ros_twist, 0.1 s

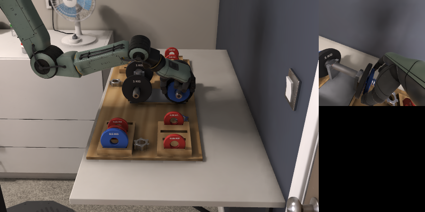R 603 -315 98, 25 26 -93, 84 -54 7, 59, tips 18 3 148, 18 108 150, 8 54 76, -14 51 67. Base. Camera -144 -1385 738, 46 75 -48, 85 -52 1

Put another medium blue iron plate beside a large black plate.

twist: {linear: {x: -0.115, y: -0.107, z: 0.058}, angular: {x: 0.00, y: 0.00, z: 0.00}}
gripper: {position: 0.069}
thumb: {thumb_x: 0.002, thumb_y: -0.014, thumb_z: 0.000}
index: {index_x: 0.000, index_y: 0.018, index_z: 0.000}
middle: {middle_x: 0.000, middle_y: 0.010, middle_z: 0.030}
ring: {ring_x: 0.000, ring_y: -0.010, ring_z: 0.020}
cmd_vel: {linear: {x: 0.000, y: 0.000}, angular: {z: 0.00}}
